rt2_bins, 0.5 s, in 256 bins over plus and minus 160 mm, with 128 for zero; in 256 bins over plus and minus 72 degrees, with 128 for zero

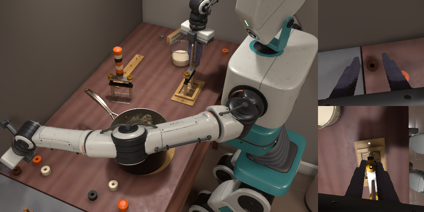R 366 -134 133, 0 0 -100, -99 13 0, 21. L 661 595 52, 56 8 -83, 14 -99 0, 48. Base. Camera -90 881 941, 38 -61 -69, -85 -53 0

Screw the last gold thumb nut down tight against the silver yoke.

0 128 128 128 128 128 127 183 128 128 128 128 128 128 158 128 128 128
